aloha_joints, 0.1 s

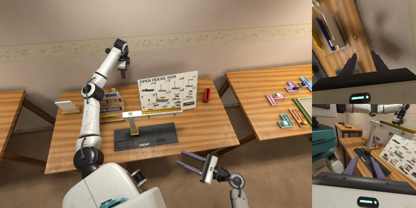R joints 65 37 -72 90 -40 68 100, 392 24 212, -41 86 -31, 90 43 1, 46. L joints 94 64 -73 41 -113 101 114, 455 693 220, -1 16 -99, 63 76 12, 58. Torso joints 285. Base. Camera 189 7 1008, 32 38 -87, 79 -61 2
[1.636, 1.124, -1.277, 0.717, -1.972, 1.761, 1.987, 0.46, 1.142, 0.648, -1.260, 1.571, -0.696, 1.185, 1.742, 0.36, 0.285, 0.000, 0.000, 0.000]

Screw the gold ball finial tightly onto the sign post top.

[1.543, 1.192, -1.247, 0.711, -1.903, 1.741, 2.194, 0.46, 1.142, 0.648, -1.260, 1.571, -0.696, 1.185, 1.742, 0.36, 0.285, 0.000, 0.000, 0.000]
